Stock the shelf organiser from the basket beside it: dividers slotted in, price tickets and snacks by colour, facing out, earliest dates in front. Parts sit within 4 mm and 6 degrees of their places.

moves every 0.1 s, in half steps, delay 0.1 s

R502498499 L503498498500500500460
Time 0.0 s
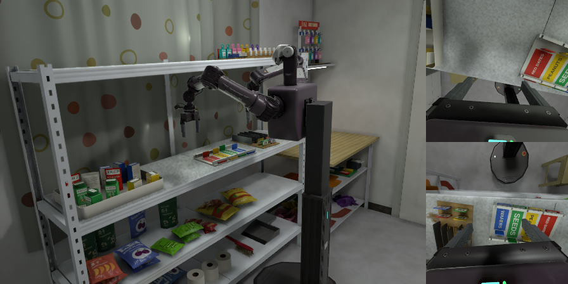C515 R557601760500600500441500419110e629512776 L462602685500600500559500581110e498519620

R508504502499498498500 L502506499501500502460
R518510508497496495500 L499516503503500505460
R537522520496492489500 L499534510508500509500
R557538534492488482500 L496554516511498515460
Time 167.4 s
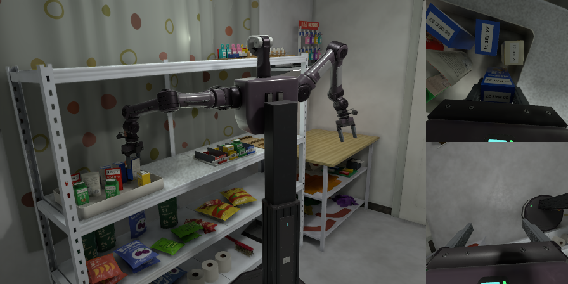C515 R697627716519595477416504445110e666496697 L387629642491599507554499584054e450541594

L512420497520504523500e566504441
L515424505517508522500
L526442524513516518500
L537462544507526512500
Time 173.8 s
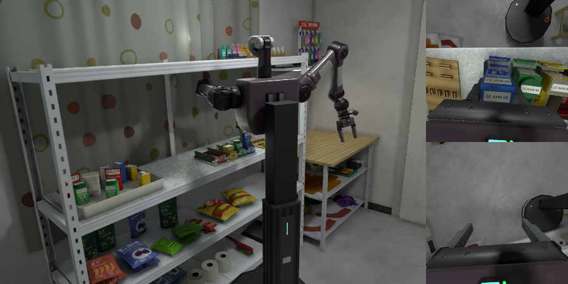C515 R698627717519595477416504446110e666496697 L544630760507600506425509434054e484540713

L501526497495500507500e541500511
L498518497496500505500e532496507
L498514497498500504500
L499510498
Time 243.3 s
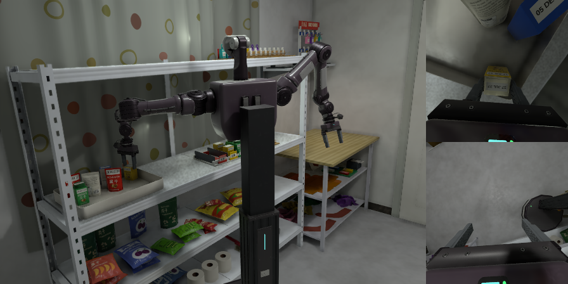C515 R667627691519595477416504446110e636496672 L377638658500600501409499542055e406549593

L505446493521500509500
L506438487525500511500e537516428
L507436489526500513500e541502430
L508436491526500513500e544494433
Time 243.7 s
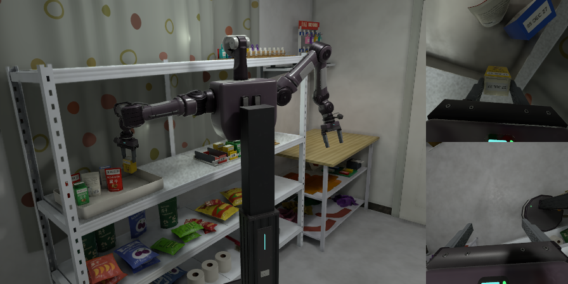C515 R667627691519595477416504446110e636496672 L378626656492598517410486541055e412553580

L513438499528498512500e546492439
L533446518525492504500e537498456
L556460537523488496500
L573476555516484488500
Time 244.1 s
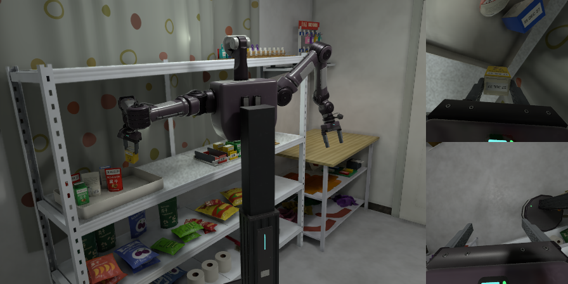C515 R667627691519595477416504446110e635496672 L384613658486592536410473533055e421552567

L582492561510482481500
L585498567505482476500
L586502566504482475500
L587500563504482475500e464496550
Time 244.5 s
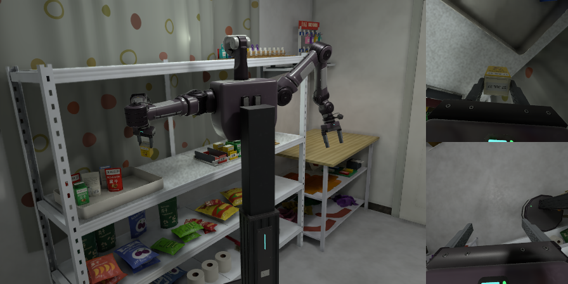C515 R667627691519595477416504446110e636496672 L402612673494591540403485519055e418551571

L588498560502480476500e462496559
L586496561500480477500
L588498560498482476500
L586498561498482476500
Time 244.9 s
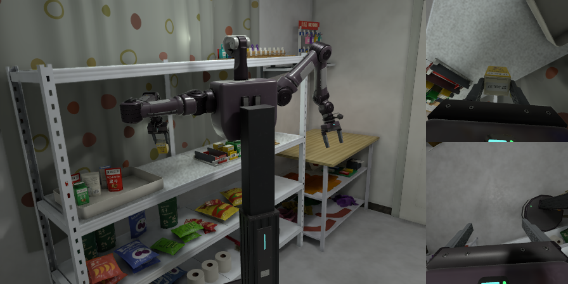C515 R667627691519595477416504446110e636496672 L421612687505591541400503504055e410549584

L586498561496482477500
L588498560494482478500
L587498559492480479500
L586498557492480479500e492482602
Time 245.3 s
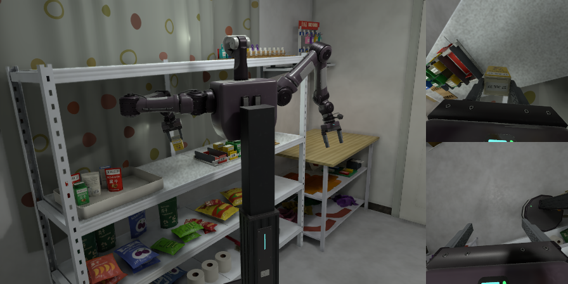C515 R667627691519595477416504446110e636496672 L441612701515591538403520489055e403545604

L587498559492482479500e500482604
L586498557492482482500e507484604
L588498556491480484500
L588496556489480485500
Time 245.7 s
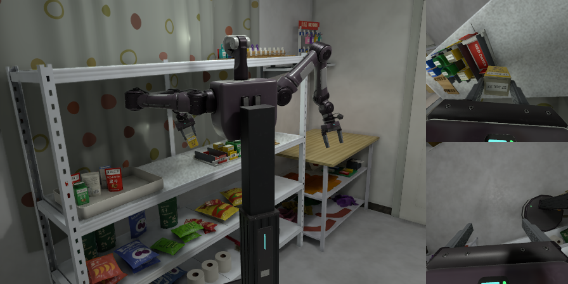C515 R667627691519595477416504446110e636496672 L460612715523591534409533474055e402542627

L588498556488482484500
L587498554488482484500e540494597
L586498552489482485500e549488594
L586496552491480489500e553492587
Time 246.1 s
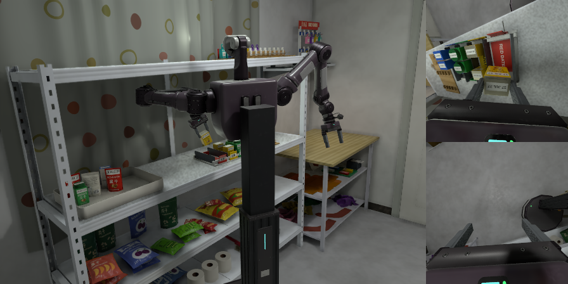C515 R667627691519595477416504446110e636496672 L480612728529591529419539457055e409541650

L586498550491480492500e561498585
L582498545492482493500
L569500539493484495500
L546506524495490499500
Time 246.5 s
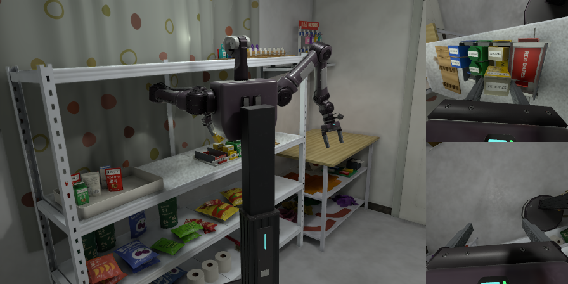C515 R668627691519595477416504446110e635496671 L499612739530592526428540443055e422540669

L523508512497494502500
L505504501
L498500497
hold
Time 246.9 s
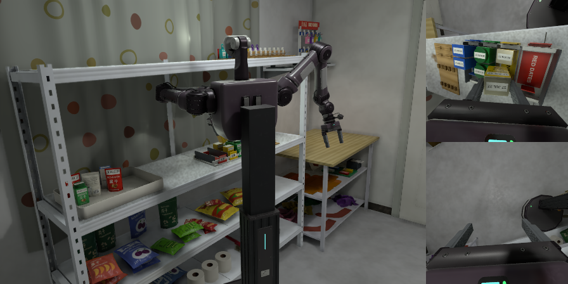C515 R667627691519595477416504446110e635496671 L504614743529593525430538439055e429540675

hold
hold
hold
hold
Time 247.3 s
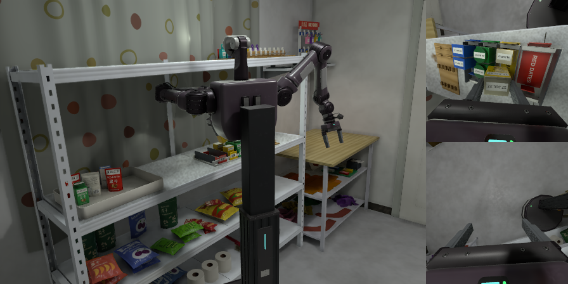C515 R667627691519595477416504446110e635496671 L504614743529592525430538439055e429540675

hold
hold
L498500497498500504500
L499502498494500506500
L502504499493500508500
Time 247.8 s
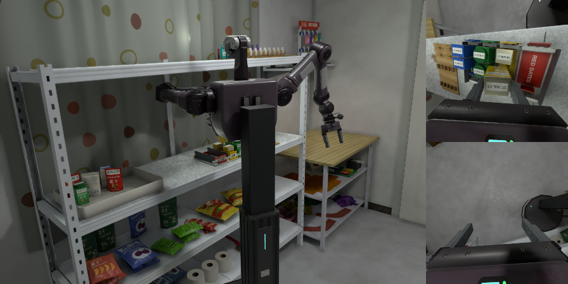C515 R667627691519595477416504446110e635496671 L504614743528593524430537439055e430540676

L502508499492500509500
L502524499489500513500
L503542501488500516500
L504558502485500518500
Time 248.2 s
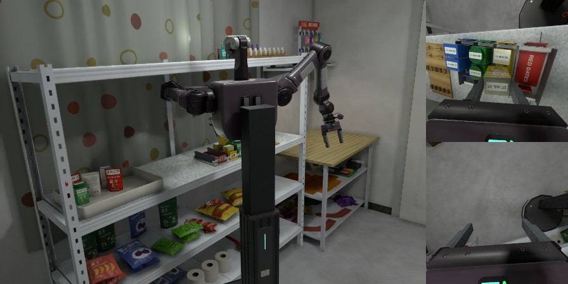C515 R667627691519595477416504446110e635496671 L505617743520596517427527437055e437539681

L504562502485500518500
L505558501487500517500e576508532
L504550500487500514500e572498525
L502534499493500511500e558502517
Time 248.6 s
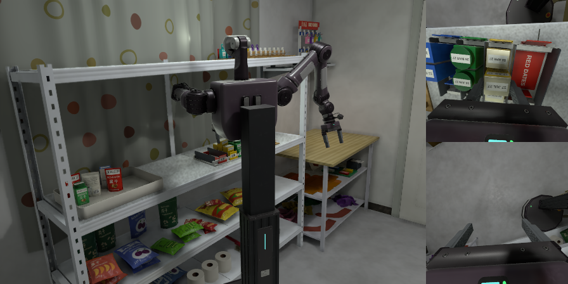C515 R667627691519595477416504446110e636496672 L506631744507600505425509435055e452542688

L499522498495500507500
L498516497498500504500
L498514497499500503500
L498506497
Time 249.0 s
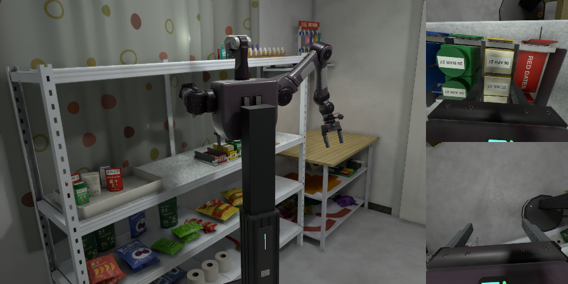C515 R668627691519595477416504446110e635496671 L507637745501600501424501435055e460543691

L498502497500500500500
L498502497
hold
L498502497500500500512
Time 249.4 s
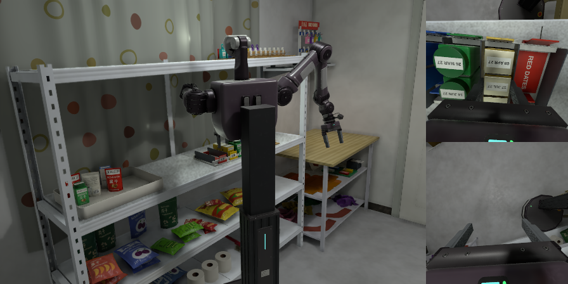C515 R668627691519595477416504446110e635496671 L506638745500600500424500434055e461543691

hold
hold
hold
hold
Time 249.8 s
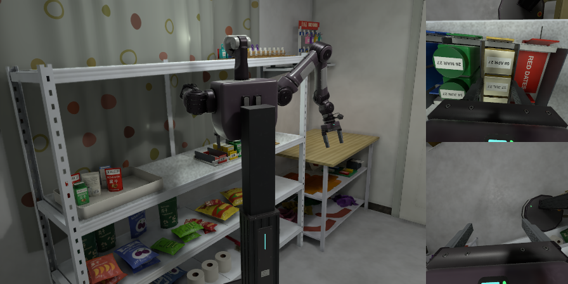C515 R667627691519595477416504446110e635496671 L506638745500600500424500435067e462543691

hold
hold
hold
L497498495
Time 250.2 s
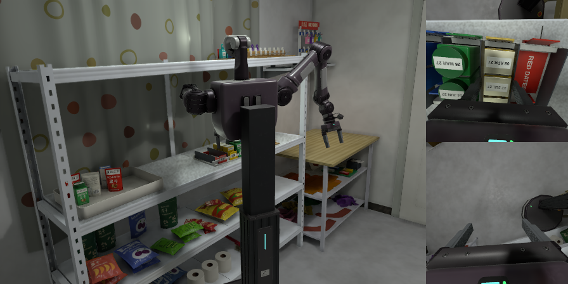C515 R667627691519595477416504446110e635496671 L506638745500600500424500435067e461543691

hold
hold
hold
L500488496502500496500
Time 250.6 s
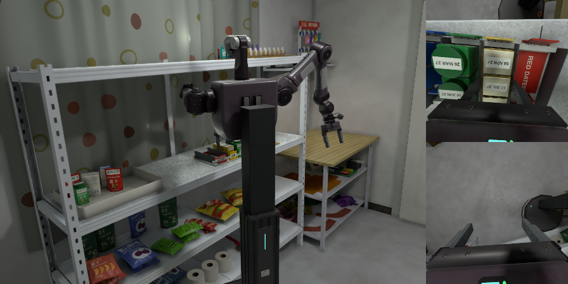C515 R667627691519595477416504446110e635496671 L506638745500600500424500434067e461543691

L500474496505500493500
L497458495511500487500
L493444495517500481500
L479436487519500477500
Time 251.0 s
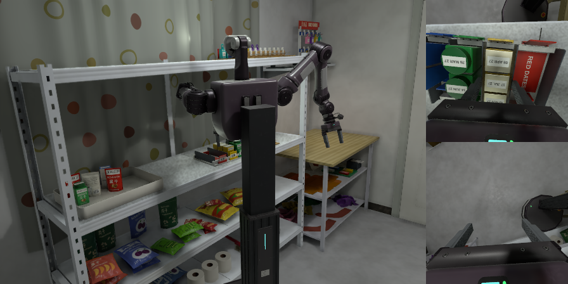C515 R668627691519595477416503446110e635496671 L506633745505600505425507435067e454541689

L461436476518500478500
L436456465513500486500
L416480454506500494500e417492437
L407494450503500498500e427494434
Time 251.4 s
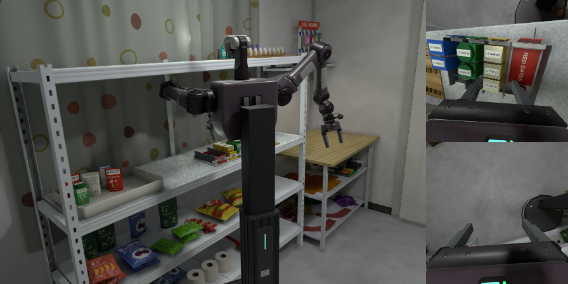C515 R667627691519595477416504446110e635496671 L498621740519597517427526437067e432538677

L406498448503500501500e434496430
L406500445502498503500e438498425
L405500444503498505500e447502424
L404500442503500505500e449502416
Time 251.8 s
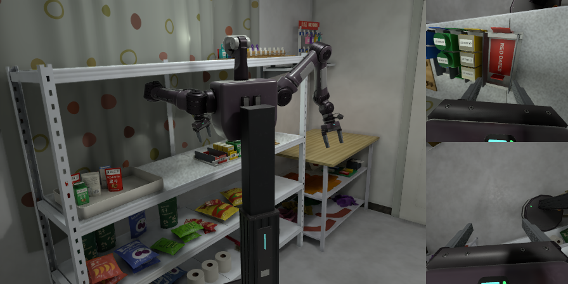C515 R667627691519595477416503446110e635496671 L477620729519596520428527437067e416536660

L405500439503500505500e456502412
L407500438503498505500e464504410
L409500439503498505500
L410500436503498505500
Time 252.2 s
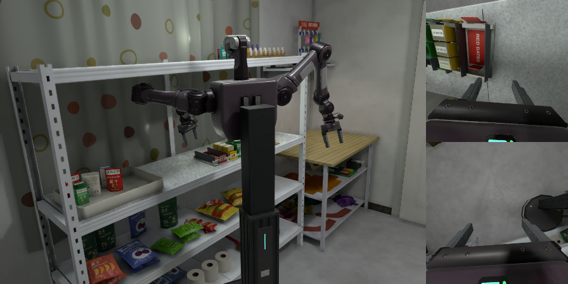C515 R667627691519595477416504446110e636496672 L456620716515596523427527437067e406537640

L410498436503498505500
L411500434502498508500
L413500430502498508500
L413500430502498508500
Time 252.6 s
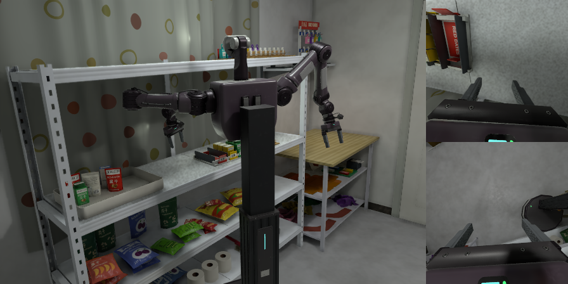C515 R667627691519595477416504446110e635496672 L436620703510596526427525437067e402541617

L416500431501498509500
L417500428501498509500
L418500425501498509500
L419500424499498510500
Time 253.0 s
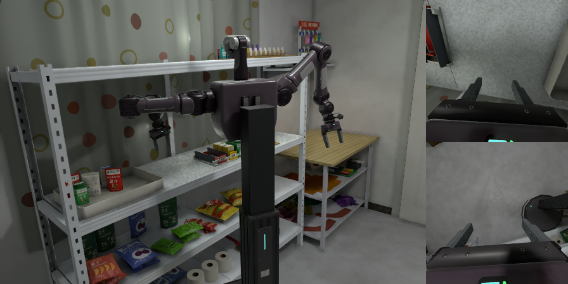C515 R667627691519595477416504446110e636496672 L417620687504596527426521436067e405547596

L421500423500498512500e535532432
L423500422499498510500e535528436
L425500421499498510500e534506443
L425500418497498511500e533486449
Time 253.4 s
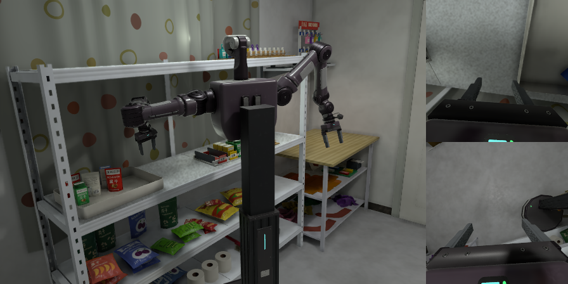C515 R667627691519595477416504446110e636496672 L399620670497596527426516435067e412553579

Re500500500 L425498418496498509500e531472454
L427498417496498509500e530464460
L429500416496498509500e530468464
L431500415496498509500
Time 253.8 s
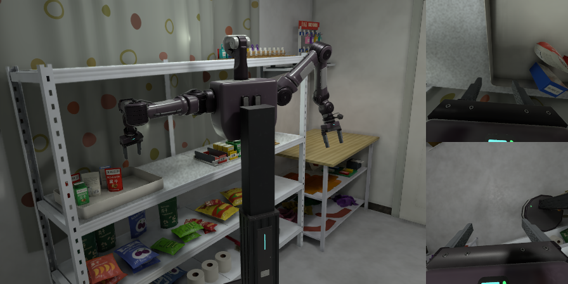C515 R667627691519595477416504446110e636496672 L382621652489596525426509434067e420548569

L433498412496498509500
L435498411495496507500
L436500410492496507500
L436500410492498507500e514496485
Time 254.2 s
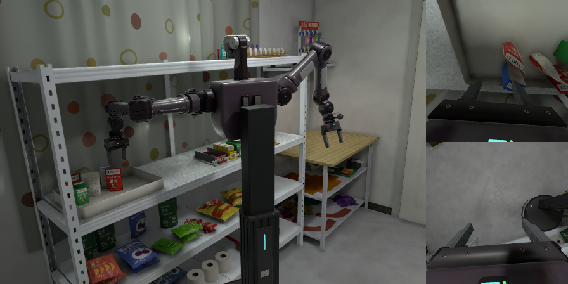C515 R667627691519595477416504446110e636496672 L367621633483596521427502432067e425544563

L437500407492498507500e512498489
L440500408492498507500e508494493
L442498407492498507500
L443498406491498505500
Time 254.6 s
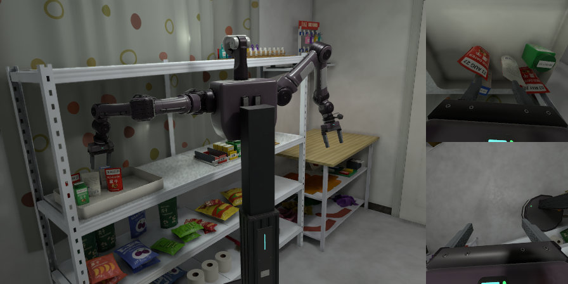C515 R667627691519595477416504446110e636496672 L352621613478596515428495431067e427543561

L444502407490498503500
L450514418490498499500
L460526435489498493500
L477528460491500489500
